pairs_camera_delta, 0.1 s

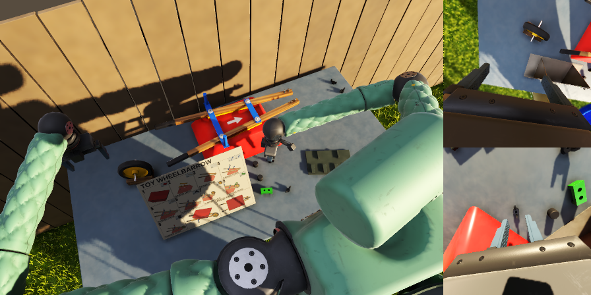R 219 32 1383, 8 50 86, -26 85 -46, 35. L -450 47 1052, 8 50 86, 93 -34 11, 110. Base. Camera 1303, -8 -50 -87

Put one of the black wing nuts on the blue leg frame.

R: position x=+2 y=+9 z=+16 rotation rx=+0.1 ry=-0.1 rz=+0.0 | L: position x=+0 y=+0 z=+0 rotation rx=+0.0 ry=-0.1 rz=+0.0 | base forward=+0 left=+0 turn_left=+0.0
